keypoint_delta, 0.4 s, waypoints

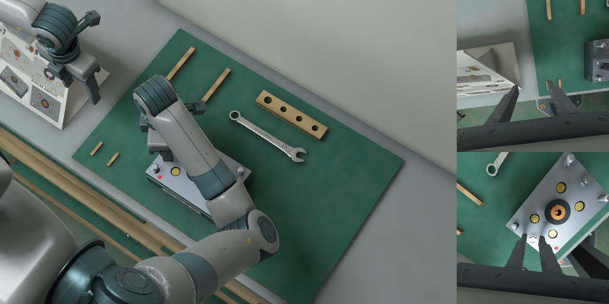R -177 1574 700, 0 100 0, -5 0 -100, 28. L -368 1484 810, -1 100 0, 82 0 -57, 68. Base. Camera 1658, -2 92 40, 100 3 0

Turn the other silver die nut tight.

R500500500496500495503500504 L500500500500500500500500500 B500500500
